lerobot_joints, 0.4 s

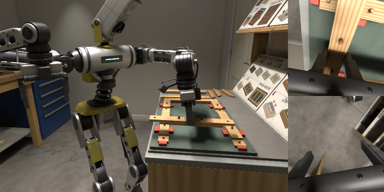R joints -12 100 32 124 -71 100 -140, 309 -348 1046, 0 0 -100, 0 100 0, 110. L joints 89 12 -86 65 80 -94 95, 554 69 944, 9 9 -99, -68 73 0, 37. Torso joints 385. Base. Camera 979 -452 1234, -77 57 -29, 60 80 -2
{"right_j1.pos": -12.2, "right_j2.pos": 100.0, "right_j3.pos": 32.1, "right_j4.pos": 124.1, "right_j5.pos": -70.7, "right_j6.pos": 100.5, "right_j7.pos": -140.2, "right_grip.pos": 100, "left_j1.pos": 89.3, "left_j2.pos": 12.4, "left_j3.pos": -86.2, "left_j4.pos": 65.3, "left_j5.pos": 80.3, "left_j6.pos": -94.0, "left_j7.pos": 95.3, "left_grip.pos": 34, "t1.pos": 385.3, "forward.pos": 0.0, "left.pos": 0.0, "turn_left.pos": 0.0}

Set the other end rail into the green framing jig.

{"right_j1.pos": -12.4, "right_j2.pos": 99.8, "right_j3.pos": 31.9, "right_j4.pos": 124.3, "right_j5.pos": -71.0, "right_j6.pos": 100.2, "right_j7.pos": -140.2, "right_grip.pos": 100, "left_j1.pos": 89.8, "left_j2.pos": 3.9, "left_j3.pos": -87.3, "left_j4.pos": 55.9, "left_j5.pos": 80.5, "left_j6.pos": -92.7, "left_j7.pos": 94.4, "left_grip.pos": 25, "t1.pos": 387.8, "forward.pos": -0.2, "left.pos": 0.0, "turn_left.pos": 0.0}
